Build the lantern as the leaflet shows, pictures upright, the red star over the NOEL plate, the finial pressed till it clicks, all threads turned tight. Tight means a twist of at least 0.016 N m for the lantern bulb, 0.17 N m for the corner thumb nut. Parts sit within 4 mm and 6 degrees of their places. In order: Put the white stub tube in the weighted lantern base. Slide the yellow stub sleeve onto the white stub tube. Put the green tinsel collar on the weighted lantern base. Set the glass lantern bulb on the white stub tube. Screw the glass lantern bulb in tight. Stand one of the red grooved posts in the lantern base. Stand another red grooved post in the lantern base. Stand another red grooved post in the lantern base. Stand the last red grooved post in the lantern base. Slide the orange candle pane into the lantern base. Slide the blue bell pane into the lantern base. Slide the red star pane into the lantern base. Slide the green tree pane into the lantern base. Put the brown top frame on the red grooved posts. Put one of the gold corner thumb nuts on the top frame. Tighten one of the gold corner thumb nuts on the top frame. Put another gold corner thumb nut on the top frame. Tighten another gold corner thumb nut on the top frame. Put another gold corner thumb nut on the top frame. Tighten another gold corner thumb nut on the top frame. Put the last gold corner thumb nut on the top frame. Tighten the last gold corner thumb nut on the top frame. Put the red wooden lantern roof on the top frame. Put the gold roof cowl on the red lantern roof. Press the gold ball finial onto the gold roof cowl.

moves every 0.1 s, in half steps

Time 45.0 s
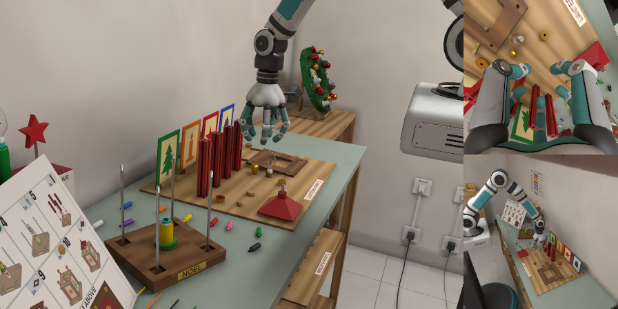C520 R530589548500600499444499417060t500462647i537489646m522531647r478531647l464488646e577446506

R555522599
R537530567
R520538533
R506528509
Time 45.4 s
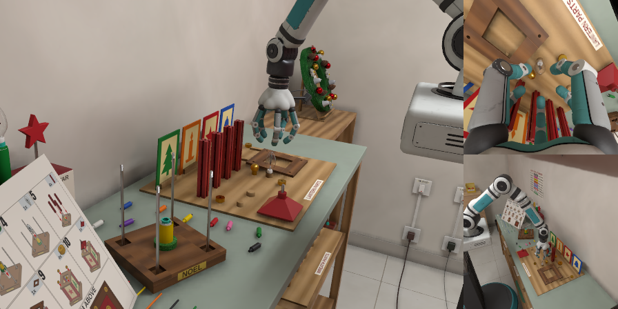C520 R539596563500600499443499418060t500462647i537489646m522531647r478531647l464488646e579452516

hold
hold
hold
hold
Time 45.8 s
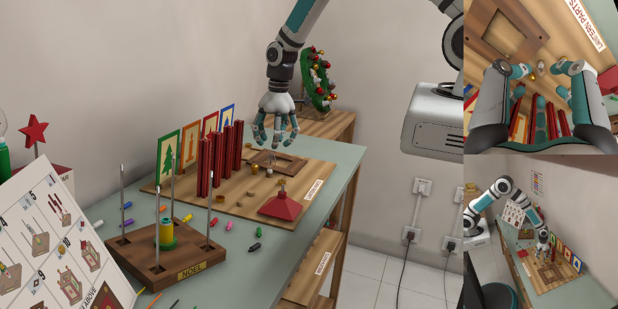C520 R539598563500600500443500418060t500462647i537489646m522531647r478531647l464488646e579453516

hold
hold
R501498498
hold
R501498498
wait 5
R501522498t500504500i498500501m498497500r502497500l502501501
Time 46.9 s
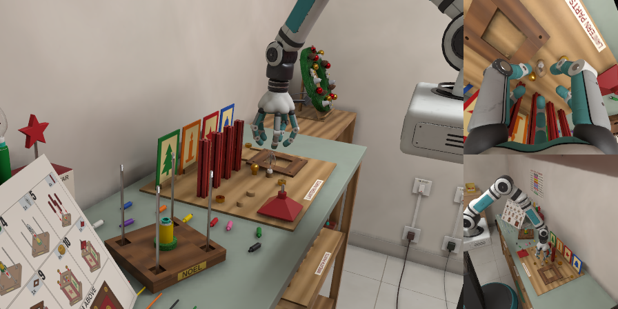C520 R538598563500600500443500418060t500462647i537489646m522531647r478531647l464488646e579453516

R501544498t500506500i496501501m497496500r503495500l504501501
R503556499r503495500
R503554499t500504500i495502500m497496500r503496500l505502500
R503550499t500503499i496501499m498497499r503497499l504502499
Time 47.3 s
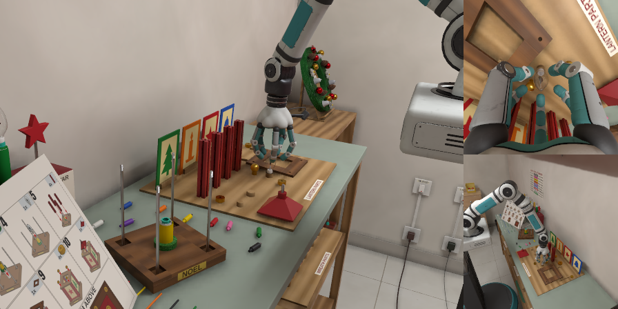C520 R539608562500600499443500418049t500468647i533490647m520527647r481526647l467489647e575460520

R503540499502502501500t500507498i491503497m495493497r506493497l509503497
R503522499t500501500i498500500m499499500r501500500l502500500
Rt500498501r499501501
hold
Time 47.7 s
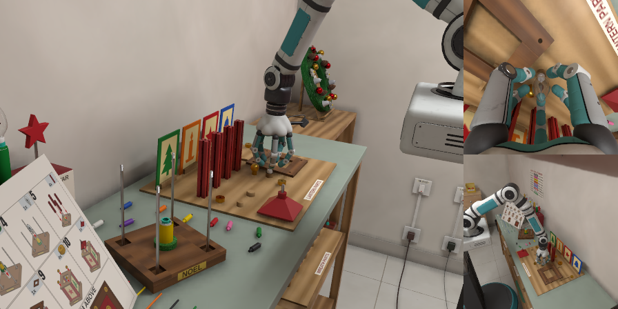C520 R539614563500600500442500419044t500470647i529491646m517524646r483524646l472490647e573464522

Rt500498500
R501498498t500502500i499501500m500499500r501498500l502501500
Rt500506500i495502500m497496500r503495500l505502500
Rt500509500i492503500m495494500r505493500l508503500
Rt500506500i490503500m494492500r503495500l505502500
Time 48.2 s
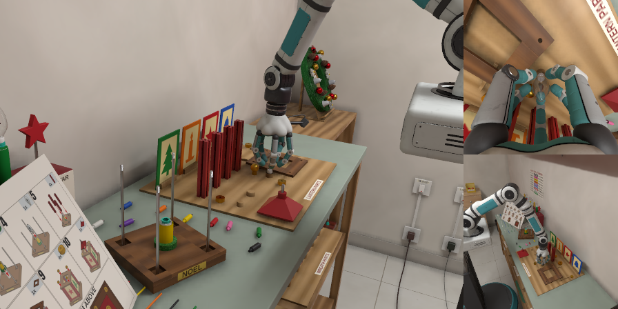C520 R539614563500600500442500419033t500476647i524492647m515520647r486520647l476492647e573464522

Rt500505500i495502500m497496500r504495500l505502500
Rt500504500i496501500m497496500l505502500
Rt500503498i496501497m498497497r503496497l505502497
Rt500506497i491503495m495493495r506492495l509503495
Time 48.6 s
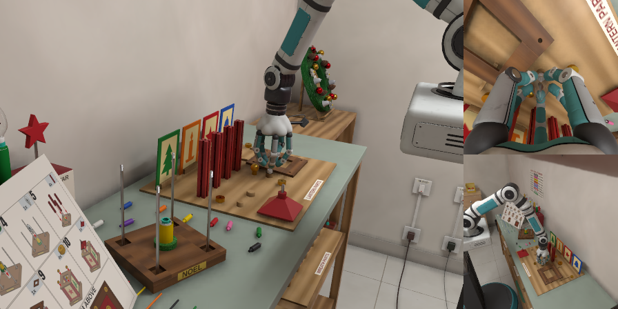C520 R539614563500600500442500419028t500478647i521493647m513518646r487518647l479493647e573464522

R501494498
R501472498r505493496
R498450492500496500500m496494497
R484436465500482500500
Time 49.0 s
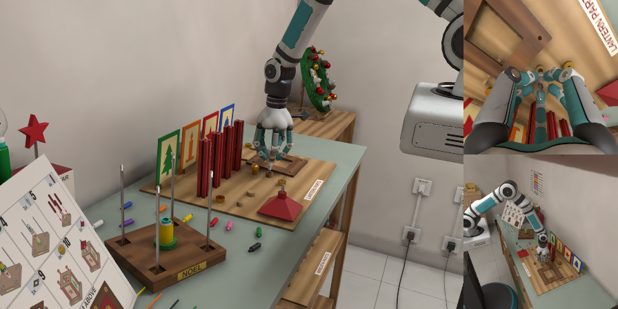C520 R538609562500600500443500418027t500479646i520493646m513517646r488517646l479493646e575460520

R467434435500466500500
R452446410500452500500
R444460396500446500500t500506497i491504496r505492496l509502496
R443464390498444499500i490504495m495492496r506491495l510503495
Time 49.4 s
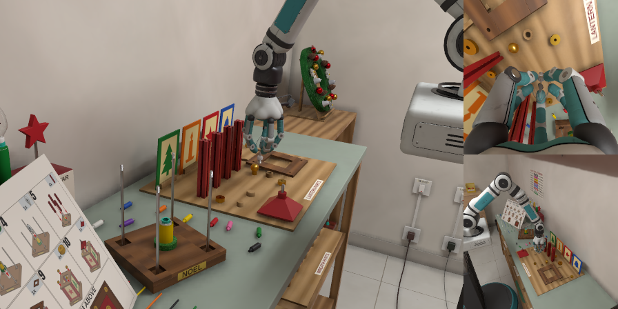C520 R527597542500600501476501403027t500479646i520493646m513517646r488517646l479493646e573451507

R444462391498444499500t500508496i489504494m494491495r507490494l511503494
R445460394500444500500
R445460394499442502500
R443460393497444501500
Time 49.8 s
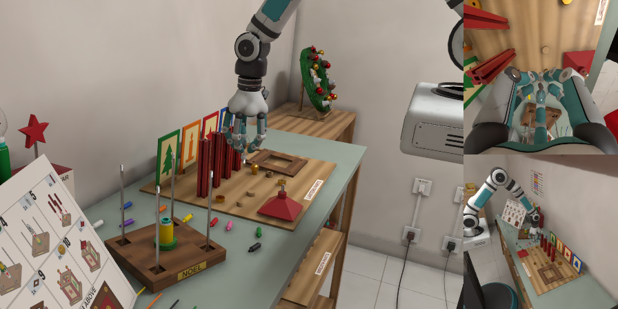C520 R514588519500600501519501402026t500479646i520493646m512517646r488517646l480493646e570445493

R444460396498444499500
R444458396500444500500
R444456396499444502500
R446456397497444501500
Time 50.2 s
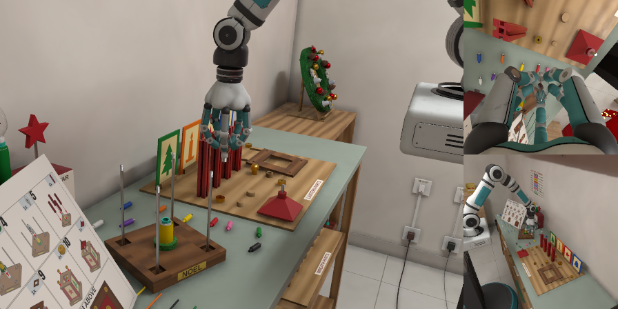C520 R501580496500600501557501418026t500479646i520493646m512517646r488517646l480493646e569442480

R446456397498446499500
R446454397498446499500
R446456397497444501500t500506497i491504496m496493496r505492495l509503496
R444464396497444501500t500507496i490505495m495492495r506491494l510503495
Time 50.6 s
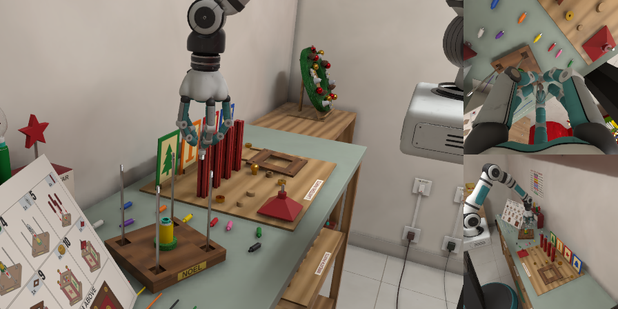C520 R489571474500600500585500448026t500479646i520493646m513517646r488517646l480493646e567442470

R444478396499444502500m494491495r507491494
R446512400500446500500
R453548408500452500500
R464580432497464501500
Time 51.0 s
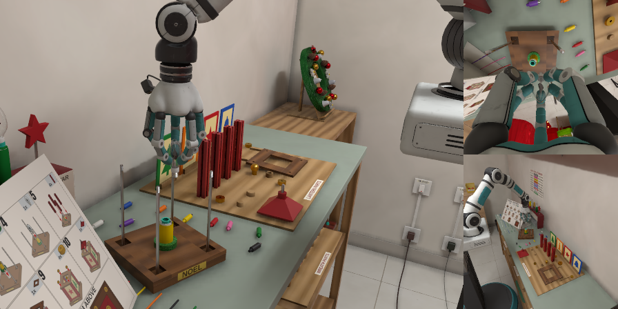C520 R477576453501600501599500483026t500479646i520494646m512517645r488517646l480493646e559449461

R478592459497476501500
R492582483
R500560496499498502500
R503528502
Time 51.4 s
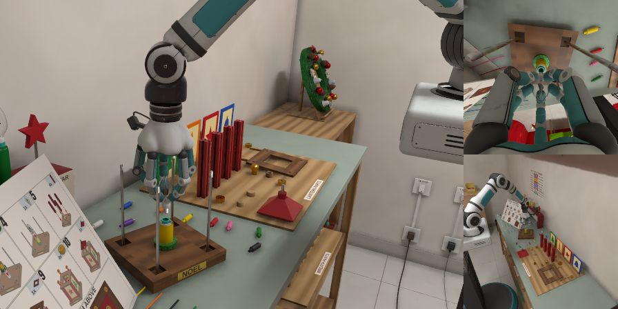C520 R475592449501600500600499491026t500479646i520494646m513517645r488517646l480493646e550460457

R503508502t500505498i493504496m497494497r504494497l507502497
hold
R503498502499500502500
hold
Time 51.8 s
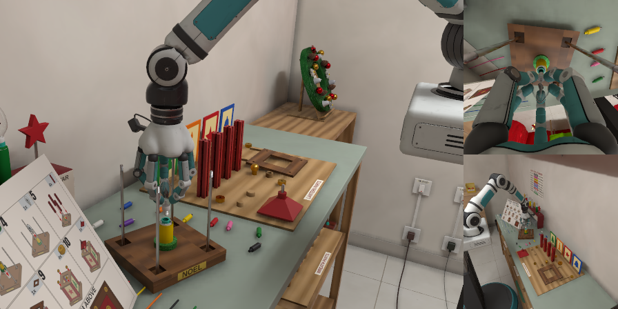C520 R475592449500600500600500491027t500479646i520494646m513517646r488517646l479493646e550460458

hold
hold
hold
hold
R503498502
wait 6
R503502499
R503508499
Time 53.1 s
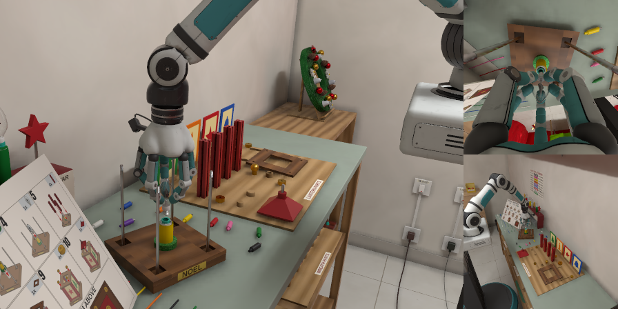C520 R475592450500600500600500491027t500479646i520494646m513517646r488517646l479493646e550460458

R503508499
hold
R503504502
R503506502
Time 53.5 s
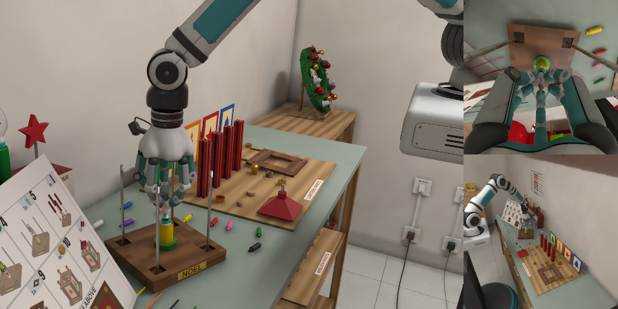C520 R475594449500600500600500491027t500479646i520494646m513517646r488517646l479493646e549461457

R502504501
R503502499
Rt501506497i491504496m496492497r505492496l509503496
Rt501507496i490505495m495492496r506491495l510504495
